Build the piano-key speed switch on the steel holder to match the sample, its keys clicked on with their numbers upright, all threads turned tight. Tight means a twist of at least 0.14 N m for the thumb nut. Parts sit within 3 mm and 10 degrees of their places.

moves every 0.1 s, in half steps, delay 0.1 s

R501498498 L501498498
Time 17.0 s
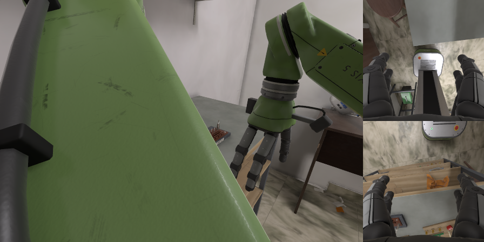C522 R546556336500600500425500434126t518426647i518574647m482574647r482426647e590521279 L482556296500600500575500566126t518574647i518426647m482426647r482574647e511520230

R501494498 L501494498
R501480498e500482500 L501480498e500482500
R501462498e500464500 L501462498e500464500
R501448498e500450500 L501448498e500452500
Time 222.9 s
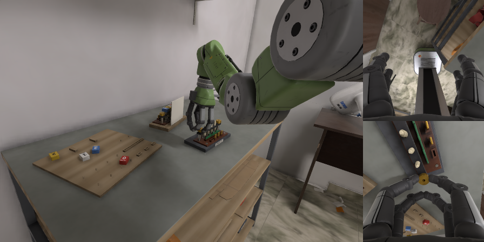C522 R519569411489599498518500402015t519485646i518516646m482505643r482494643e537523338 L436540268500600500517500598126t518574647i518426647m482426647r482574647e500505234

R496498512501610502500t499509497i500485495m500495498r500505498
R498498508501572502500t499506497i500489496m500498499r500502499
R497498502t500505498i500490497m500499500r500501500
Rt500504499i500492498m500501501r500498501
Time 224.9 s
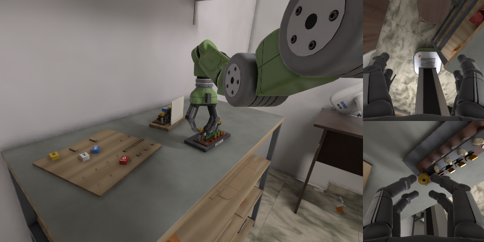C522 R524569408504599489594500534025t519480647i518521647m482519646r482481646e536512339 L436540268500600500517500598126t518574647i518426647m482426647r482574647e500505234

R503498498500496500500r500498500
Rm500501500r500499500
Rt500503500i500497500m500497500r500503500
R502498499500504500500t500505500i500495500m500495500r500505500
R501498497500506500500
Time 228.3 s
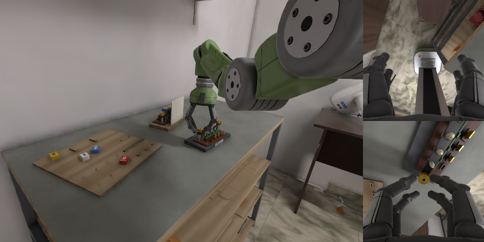C522 R523569408501599488599500513024t519480646i518520647m482519646r482482646e536513339 L436540268500600500517500598126t518574647i518426647m482426647r482574647e500506234

R512498500500428500500
R505498497500470500500
Ri500500499m500501500r500499500
hold
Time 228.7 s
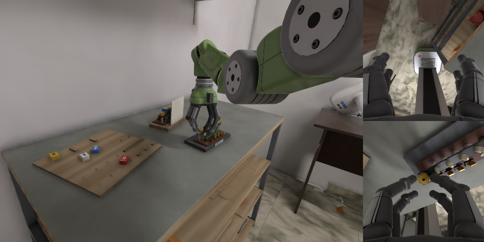C522 R525569408504599489594500535024t518480646i518520647m482520647r482480646e536512339 L436540268500600500517500598126t518574647i518426647m482426647r482574647e500506234

R502498499500502500500t500502500i500496499m500497500r500503500
R502498499500506500500t500504500i500495500m500495500r500505500
R501498497500508500500t500504500
R501498497500508500500t500501499i500498499m500497499r500503499
R501500497500516500500t500509496i500486494m500487494r500513494
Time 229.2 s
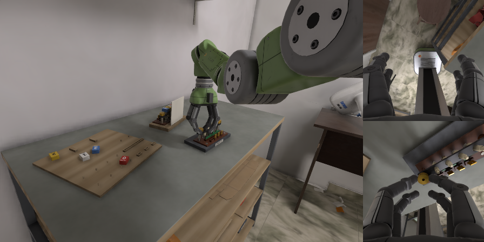C522 R524569408504599489595500531019t518483646i518517647m482516647r482484646e536512339 L436540268500600500517500598126t518574647i518426647m482426647r482574647e500506234

R495500496500552500500t500517492i500475487m500476488r500524488
R489498497501592502500t500521490i500470484m500473485r500527485
R486498499501614502500i500472486m500482490r500518490
R485496502500618500500t500521491i500470485m500481490r500519490
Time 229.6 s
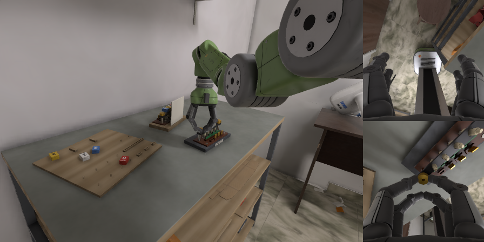C522 R523569408498599488599500487015t518485645i518515645m482505641r482495641e537515339 L436540268500600500517500598126t518574647i518426647m482426647r482574647e500506234

R487496506500616500500
R488498507500618500500
R490498511500618500500
R493498511500618500500t501517492i500472486m500483491r500516491
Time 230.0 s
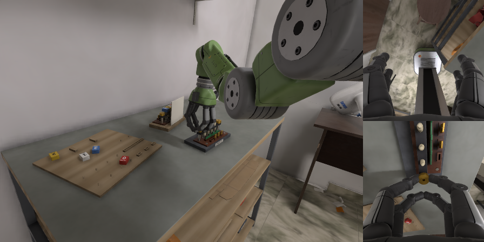C522 R519569410490599494548500412014t518486645i518516646m482505642r482495642e537521338 L436540268500600500517500598126t518574647i518426647m482426647r482574647e500506234

R497498514500618500500t501516493i500474488m500485493r500515493
R498498513501610502500t500515494i500475489m500487494r500513494
R500498507501570502500t500514494i500476490m500488494r500512494
R499498503500528500500t499513494i500478490m500489494r500511494
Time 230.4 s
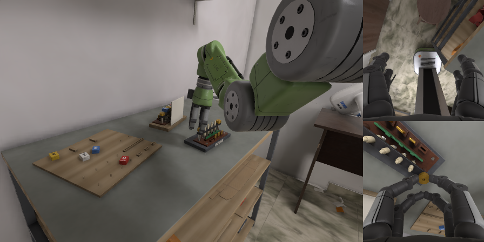C522 R519569413488599503478500402015t519485646i518516646m482505643r482495643e537526337 L436540268500600500517500598126t518574647i518426647m482426647r482574647e500506234

R500498500t500512495i500480492m500491496r500509496
R499498498500500500500t500511496i500482493m500493497r500507497
Rt500510496i500483493m500494497r500506497
Rt500509497i500484494m500495498r500505498
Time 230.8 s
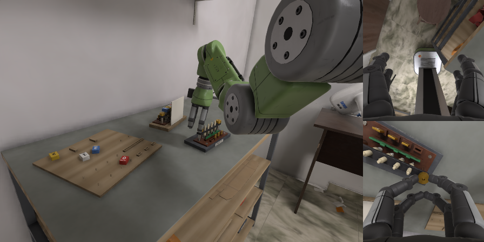C522 R519569413488599503475500403015t519485646i518516646m482506643r482494643e537526337 L436540268500600500517500598126t518574647i518426647m482426647r482574647e500506234

Rt500507497i500489496m500497498r500503498
R499498498500494500500t500502499i500496499m500499499r500501499
R498498497500484500500t500499500i500501500m500501500r500499500
R499498491500446500500t500499500i500501500
R501500486500406500500t500498500i500501500m500502500r500498500
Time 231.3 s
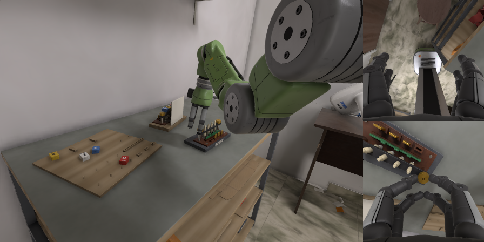C522 R519569412488599500500500400019t519483646i518518647m482507643r482493643e537525338 L436540268500600500517500598126t518574647i518426647m482426647r482574647e500506234

R506500482502384499500t500498500i500502500m500502500r500498500
R509498483502380499500t500497500i500503500m500503500r500497500
R511498484500380500500t500499500i500502499
R513498487500380500500i500501499m500506501r500494501
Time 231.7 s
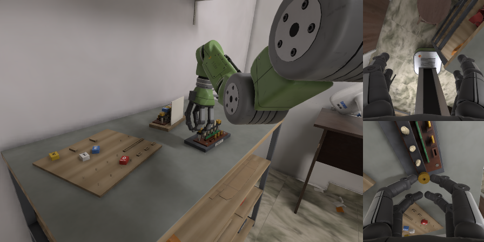C522 R520569409491599492568500427024t519480646i518521646m482510643r482490643e537520339 L436540268500600500517500598126t518574647i518426647m482426647r482574647e500506234

R516498488500380500500t499500500m500507502r500493502
R516498492500380500500i500499501m500508503r500492503
R516498495500380500500t500499500m500506502
R515498498500388500500r500496501
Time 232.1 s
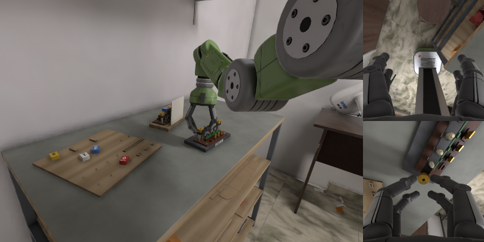C522 R523569408500599488600500503024t518480646i518521647m482518646r482482646e536514339 L436540268500600500517500598126t518574647i518426647m482426647r482574647e500506234

R513498499500428500500t500499500m500502501r500498501
Rr500498501
R503498498500496500500m500501501
hold
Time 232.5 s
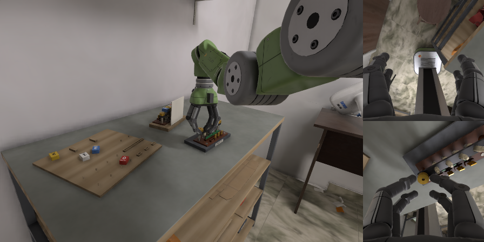C522 R525569408504599489594500535025t518479646i518520647m482520647r482480647e536512339 L436540268500600500517500598126t518574647i518426647m482426647r482574647e500506234

hold
R499498498500504500500t500502501i500496500m500497500r500503500
R499498498501508502500t500504501i500495500m500495500r500505500
R499498498501510502500t500505500
R500500496500516500500t500503498i500494498m500495498r500505498
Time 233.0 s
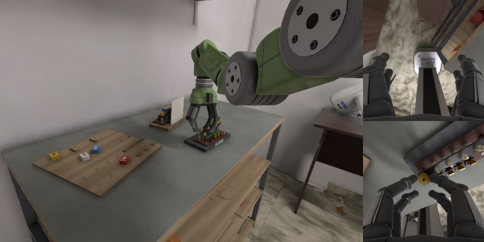C522 R524569408503599489595500530019t518482647i518518647m482517647r482483647e536512339 L436540268500600500517500598126t518574647i518426647m482426647r482574647e500506234

R495500496500552500500t500507496i500487494m500489495r500511495
R488500496500590500500
R486498499500612500500t500510496i500483493m500488495r500512495
R485496502500616500500t500515493i500475488m500485492r500515492
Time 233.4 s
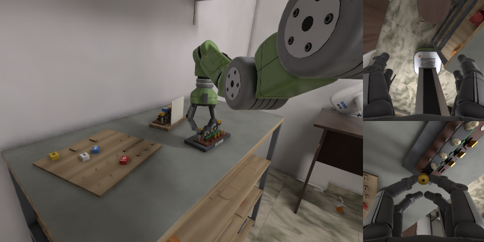C522 R522569408496599489594500467016t518484645i518516646m482506642r482494642e536516339 L436540268500600500517500598126t518574647i518426647m482426647r482574647e500506234

R486498504501618502500t500519491i500470485m500482490r500518490
R485498507501618502500t500519491i500469484m500482490r500518490
R489496509501618502500
R490496511500618500500
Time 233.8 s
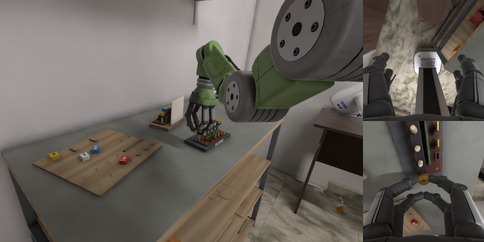C522 R520569410489599496538500407014t518485645i518515646m482505642r482495642e537522338 L436540268500600500517500598126t518574647i518426647m482426647r482574647e500506234

R494496513500618500500
R494496513501610502500
R496496509501570502500
R496496505501528502500
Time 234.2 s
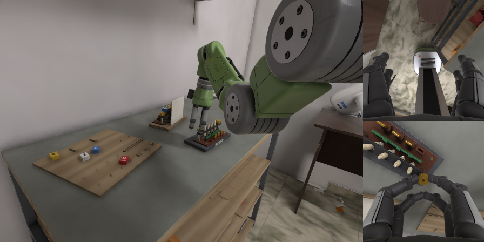C522 R519569412489599503478500403015t519485645i518515646m482505642r482495642e537526337 L436540268500600500517500598126t518574647i518426647m482426647r482574647e500506234

hold
R496496500
Rt500514494i500477489m500487493r500513493
R496496500500494500500t500505498i500492497m500495498r500505498
R495496499500484500500t500499500i500501500m500501500r500499500
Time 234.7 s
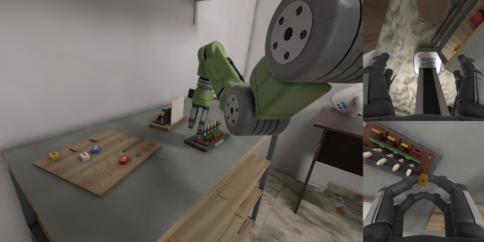C522 R519569413488599503476500403016t519484645i518516646m482505642r482494642e537526337 L436540268500600500517500598126t518574647i518426647m482426647r482574647e500506234

R496496493500446500500t500499500i500501500m500501500r500499500
R498498485501406502500t500499500i500501500m500502500r500498500
R503498482503382501500t500499500i500501500
R509498483502380499500
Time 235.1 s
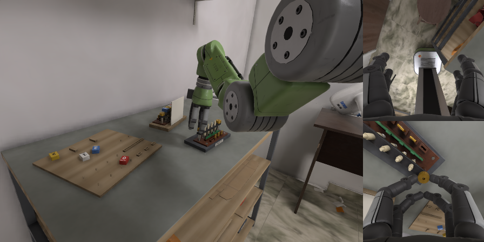C522 R518569411488599497521500402020t519483646i518518646m482508642r482492642e537523338 L436540268500600500517500598126t518574647i518426647m482426647r482574647e500506234

R511498484500380500500
R513498487500380500500t500501500i500499499
R515498491500380500500
R517498494500380500500i500500499m500504501r500496501
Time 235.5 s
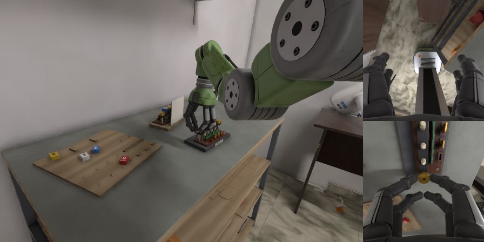C522 R521569408494599490587500452021t519482646i518519646m482508642r482492642e537517339 L436540268500600500517500598126t518574647i518426647m482426647r482574647e500506234

R517498497500380500500
R515498498500388500500
R512498497502428499500i500500501m500501500r500499500
hold
